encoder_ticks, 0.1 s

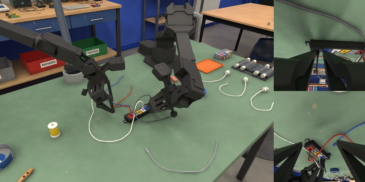R joints 62 29 86 0 37 -6, 324 27 853, 22 41 -89, -92 39 -5, 66. L joints 32 51 60 30 108 -143, 377 158 832, -74 -10 -67, 12 -99 2, 13. Camera 816 -196 1268, -69 46 -56, 54 84 1
2754,2378,3029,2047,2472,1982,66,2413,2623,2729,2388,3272,425,13

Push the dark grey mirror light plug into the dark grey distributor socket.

2754,2378,3029,2046,2472,1982,66,2423,2589,2768,2356,3226,427,13
